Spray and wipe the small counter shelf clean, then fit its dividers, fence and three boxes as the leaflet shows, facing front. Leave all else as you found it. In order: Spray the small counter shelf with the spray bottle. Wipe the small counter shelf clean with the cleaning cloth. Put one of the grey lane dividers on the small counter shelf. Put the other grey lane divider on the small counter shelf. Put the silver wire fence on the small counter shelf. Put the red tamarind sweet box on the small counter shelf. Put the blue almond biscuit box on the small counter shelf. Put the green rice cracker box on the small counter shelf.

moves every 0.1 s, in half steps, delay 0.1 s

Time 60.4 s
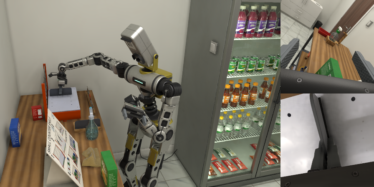C524 R351731741486599496471500596003e427659755 L502681560516506401410460483104e539733610

R500504500
hold
hold
R500504500500500500527
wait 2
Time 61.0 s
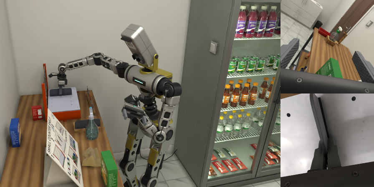C524 R351731741486599496471500596030e427659755 L502681560516506401410460483104e539733610

hold
R500482500
R502450501
R510422498500500500506
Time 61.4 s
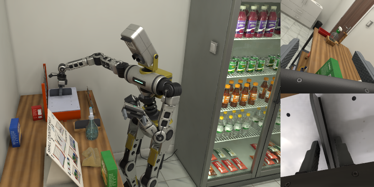C524 R351730741486599496471500596030e428659755 L502681560516506401410460483104e539733610

R519408489e522496519
R535424468e527500522
R555458440e531500524
R572486424
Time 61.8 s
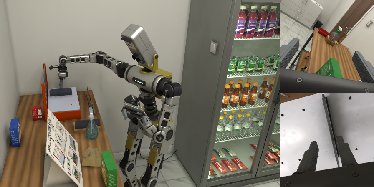C524 R355713738486599496471500596036e432658759 L502681560516506401410460483104e539733610

R577498419
R577500417
R576502416
R576502416
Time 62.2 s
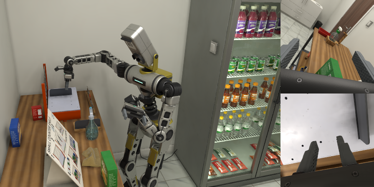C524 R373710719485599496471499596036e439657764 L502681560516506401410460483104e539732610

R576502416e495504497
R576502415e485508490
R573502413e476506486
R571502412e463506476
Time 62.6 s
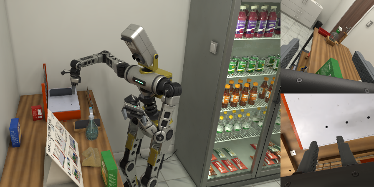C524 R389710700485599496471499596036e436657762 L502681560516506401410460483104e539732610

R572502410
R570502409
R567502410
R567502412
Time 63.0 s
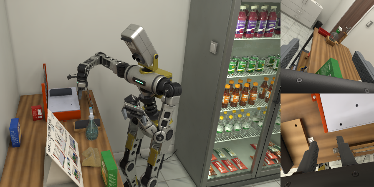C524 R403711683485599496471499596036e428659755 L502681560516506401410460483104e539732610

R567504410
R570514414
R571526421e443516402
R572538433
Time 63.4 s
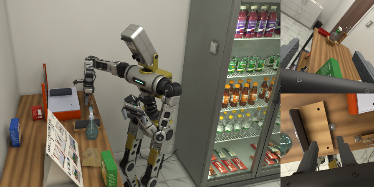C524 R419713662486599496471500596036e410663731 L502681560516506401410460483104e539733610

R572548443
R565552458
R549544472
R529528485
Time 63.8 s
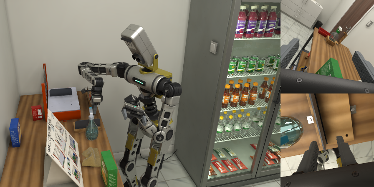C524 R433722651486599496471499596036e405668716 L502681560516506401410460483104e539733610

hold
R503502499
R500500500
hold
